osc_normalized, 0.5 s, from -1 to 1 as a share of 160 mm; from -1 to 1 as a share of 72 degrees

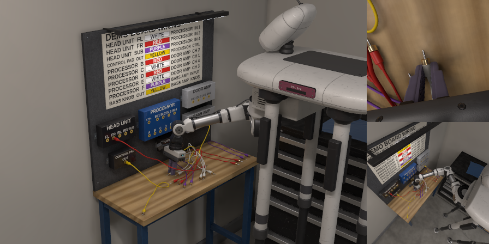R 725 48 14, 2 19 -98, 100 -9 0, 11. Camera -781 1483 1117, 65 -66 -38, -71 -71 0

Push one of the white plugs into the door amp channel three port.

[-0.091, -0.221, 0.506, 0.000, 0.000, 0.000, 1.00]
